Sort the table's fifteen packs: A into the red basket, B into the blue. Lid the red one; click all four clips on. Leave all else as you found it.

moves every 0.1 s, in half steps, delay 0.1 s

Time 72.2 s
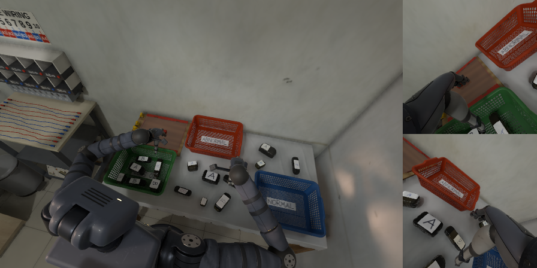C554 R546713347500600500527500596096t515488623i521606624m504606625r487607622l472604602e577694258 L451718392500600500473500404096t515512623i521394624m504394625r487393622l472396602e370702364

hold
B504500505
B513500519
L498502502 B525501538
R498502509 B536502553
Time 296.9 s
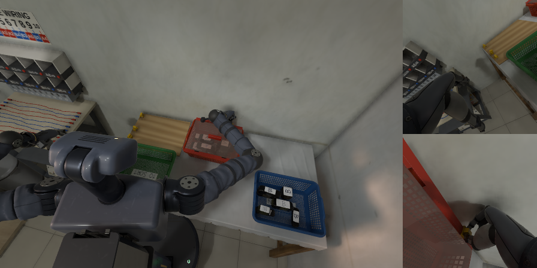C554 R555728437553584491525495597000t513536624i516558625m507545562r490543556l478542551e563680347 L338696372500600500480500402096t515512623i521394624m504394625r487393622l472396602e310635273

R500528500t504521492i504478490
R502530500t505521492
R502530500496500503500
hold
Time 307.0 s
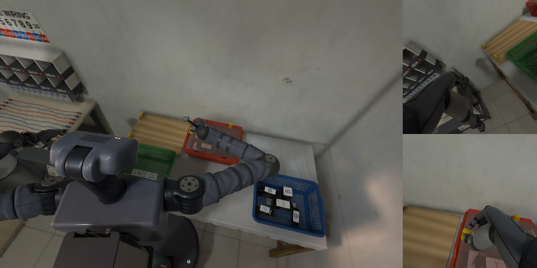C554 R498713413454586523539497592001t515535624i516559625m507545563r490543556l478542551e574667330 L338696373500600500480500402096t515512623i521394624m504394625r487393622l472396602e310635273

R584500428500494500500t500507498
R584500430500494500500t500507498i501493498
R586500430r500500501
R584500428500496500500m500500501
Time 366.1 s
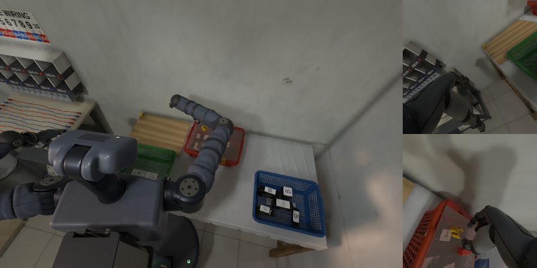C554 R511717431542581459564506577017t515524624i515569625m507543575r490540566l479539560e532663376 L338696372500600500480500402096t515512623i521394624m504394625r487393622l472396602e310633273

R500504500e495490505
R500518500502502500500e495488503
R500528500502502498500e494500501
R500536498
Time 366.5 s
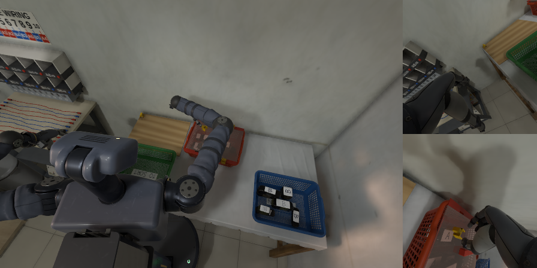C554 R511719431542581459564505576016t515525624i515568625m507543575r490540566l479539560e531661376 L338696373500600500480500402096t515512623i521394624m504394625r487393622l472396602e311635273

R502540498
R500534500
R500524500
R500512500
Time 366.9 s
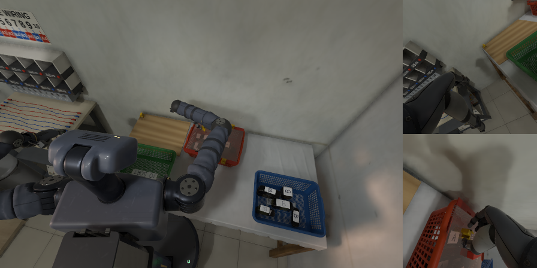C554 R511727431542581459565505576016t515525624i515568625m507543575r490540566l479539560e530665377 L338696373500600500480500402096t515512623i521394624m504394625r487393622l472396602e310633273

hold
hold
Rt500504500i500496500
Ri500495500
Rt500504500i500495500
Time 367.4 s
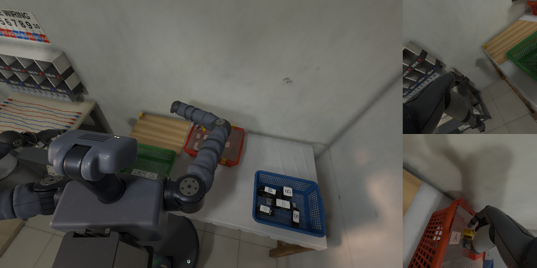C554 R511728431542581459565505576013t515527624i515566625m507543575r490540566l479539560e529666377 L338696373500600500480500402096t515512623i521394624m504394625r487393622l472396602e310633273

Rt500504500i500495500
Rt500504500i501495500
Rt500504500i501495500
Rt500504500i501495500
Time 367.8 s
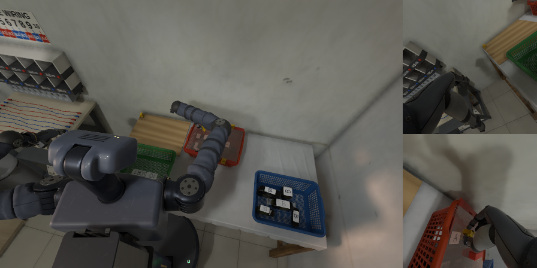C554 R511728431542581459565505576005t515532624i516560626m507543575r490540566l479539560e530666377 L338696372500600500480500402096t515512623i521394624m504394625r487393622l472396602e310633273

Rt500504500i500495500
Rt500501500i500498500
Rt501507498i501493497m500500498r500500499l500500499
Rt501513495i502487494m500500497r500500497l500500497
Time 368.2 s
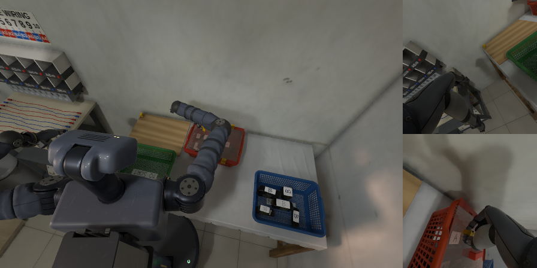C554 R511728431542581459565505576002t515533625i516557626m507543575r490540566l479539560e530666377 L338696372500600500480500402096t515512623i521394624m504394625r487393622l472396602e310633273

Rt502517494i503483493m500500497l501500497
Rm500500497r500500497
Ri503482493m500500497r500500497l501501497
Rt501515495m500500497
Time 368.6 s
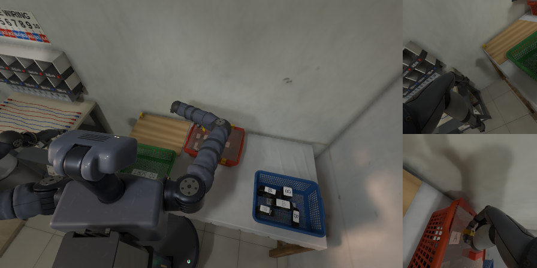C554 R511728431542581459565505576001t516535624i516557626m507543571r490540563l479539557e530666377 L338696372500600500480500402096t515512623i521394624m504394625r487393622l472396602e310633273

Rm500500497r500500497l500500498
Rm500500497r500501497l500500498
R500496500
R500480500m500500497r500501497l500501498
R498464500502502502500
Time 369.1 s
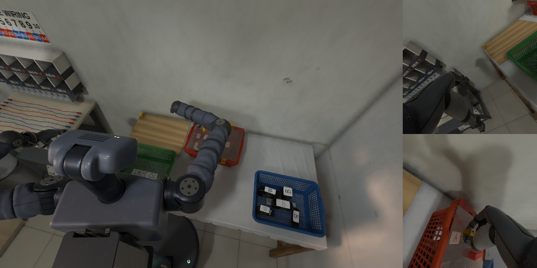C554 R511728431542581459565505576001t516534624i516557626m507544567r490541559l479540553e530666377 L338696373500600500480500402096t515512623i521394624m504394625r487393622l472396602e310633273

R482458502510502510500
R466462505518500519500t500516495m500501498r500501499l500501499
R455476509521500524500e513484495
R449490510522500528500e509496496
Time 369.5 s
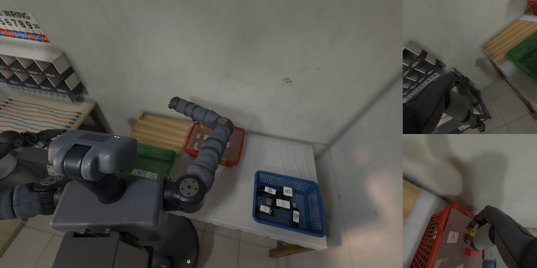C554 R507720432536586465565504576001t516535624i516557626m507544564r490541557l478541552e532662376 L338696372500600500480500402096t515512623i521394624m504394625r487393622l472396602e310633273

R447496511524500528500r499501499e513504493
R449496510524500528500
R453500509524500528500
R455498509524500528500
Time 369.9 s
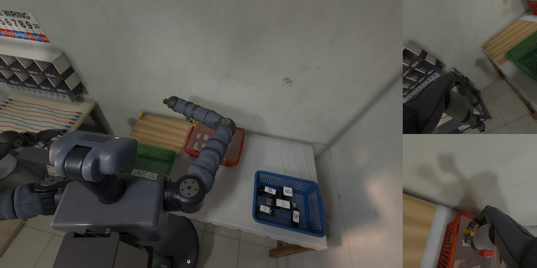C554 R495719435518596480564504577001t515535624i516558626m507545563r490542556l478541551e534662375 L338696372500600500480500402096t515512623i521394624m504394625r487393622l472396602e310635273

R454500507524500528500
R457502509524500528500
R457502509524500528500
R456504507522500528500
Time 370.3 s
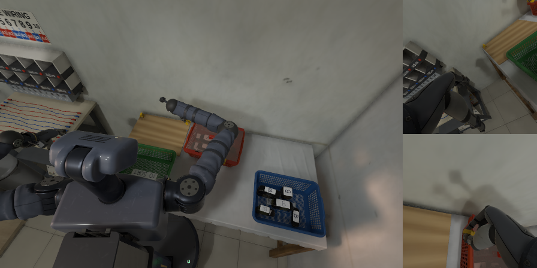C554 R484719437497600498563503578001t515535624i516558626m507545563r490542556l478541551e537666373 L338696372500600500480500402096t515512623i521394624m504394625r487393622l472396602e310634273

R456506507524500528500
R457510509524500528500
R455512509524498528500e508526490
R457518509522498528500e506526491
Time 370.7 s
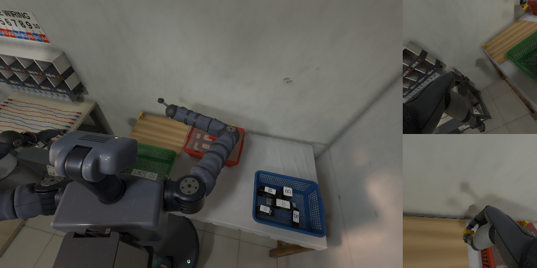C554 R474720440477596515562502578001t515535624i516558626m507545563r490542556l478541551e539671371 L338696372500600500480500402096t515512623i521394624m504394625r487393622l472396602e310634273

R458526506522500528500
R458534506524500528500
R463544507524500530500
R469552506522500528500
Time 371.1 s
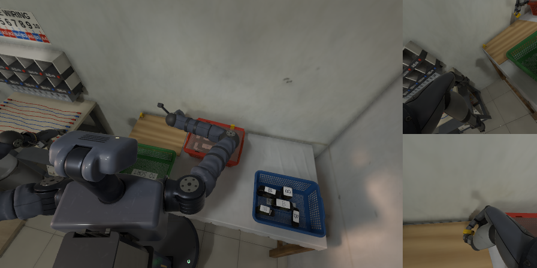C554 R464725442458585531561502579001t515535624i516558626m507545563r490542556l478541551e540679369 L338696372500600500480500402096t515512623i521394624m504394625r487393622l472396602e310634273

R476562503519500523500e496554480
R482566502514500518500e493548483
R490562500508500511500e491540485
R498550500
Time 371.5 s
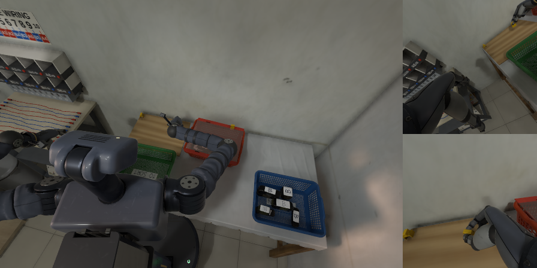C554 R458737444444572541561502579001t515535624i516558626m507545563r490542556l478541551e539690365 L338696372500600500480500402096t515512623i521394624m504394625r487393622l472396602e310634273

R500536500
R500526500
hold
hold
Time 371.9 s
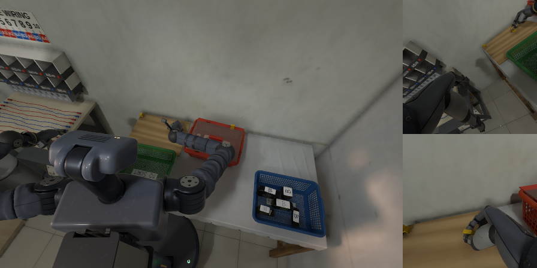C554 R457746444443571542561501579001t515535624i516558626m507545563r490542556l478541551e537695363 L338696372500600500480500402096t515512623i521394624m504394625r487393622l472396602e310634273

hold
R500504500t500511496i503486495
Rt500504499i501495499
Rt500499500i500501500
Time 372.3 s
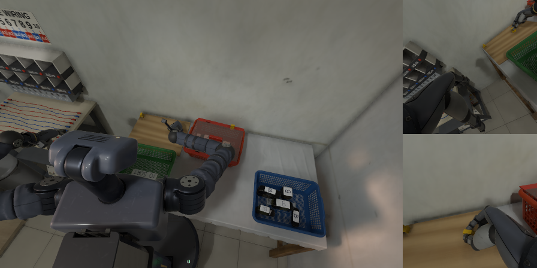C554 R457746444443570543561501579001t515535624i516557626m507545563r490542556l478541551e537696363 L338696372500600500480500402096t515512623i521394624m504394625r487393622l472396602e310634273

Rt500498500i499503500
Rt500497500i499504500
Rt500496500i499505500
Rt500487500i499515500m500500502r500500503l500500503
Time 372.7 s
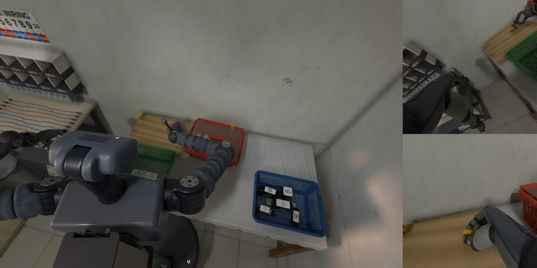C554 R457746444443571542561501579004t515533624i516559626m507545563r490542556l478541551e537696363 L338696372500600500480500402096t515512623i521394624m504394625r487393622l472396602e310634273

R500498500t499481500i499519499m500499507r500499504l500499503
R500480500500500498500t500488500i500512499m500499505r500498507l501498506
R500462500499500494500t500496500i500504500m499500506r500499504
R498460500495502483500m499500505r500500503l500500503e493466524
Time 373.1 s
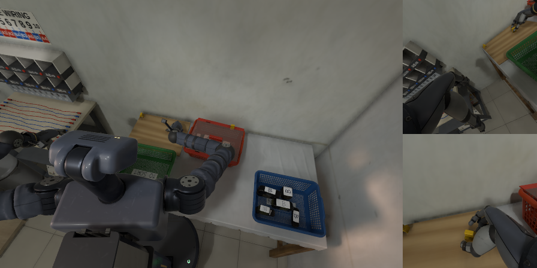C554 R457745444444571542561501579029t515516624i515577625m507544569r490541560l478540555e537695364 L338696373500600500480500402096t515512623i521394624m504394625r487393622l472396602e310634273

R496472501488502472500r500500502l500500502
R494478501485502466500r500499503
R498482500487502464500m500500501r500500502
R500484498486502462500r500500502l501500501
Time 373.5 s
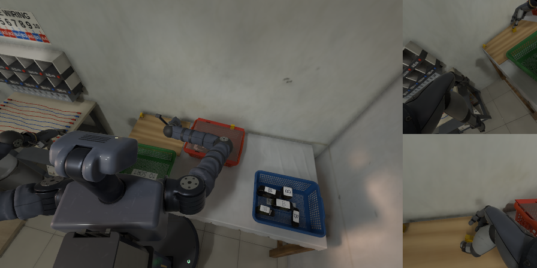C554 R457739444458583538562496579028t515517624i515576625m506544573r490541564l478539558e533688369 L338696373500600500480500402096t515512623i521394624m504394625r487393622l472396602e310634273

R501488496486504462500
R501498496487504464500e456476525
R502508498487502466500
R500514498489502474500
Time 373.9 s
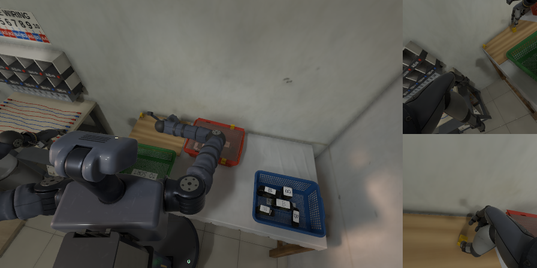C554 R458737443483594529561487578028t515517624i515576625m506543574r490541566l479539559e524683375 L338696372500600500480500402096t515512623i521394624m504394625r487393622l472396602e310634273

R500518498493502483500
hold
R502504500
hold
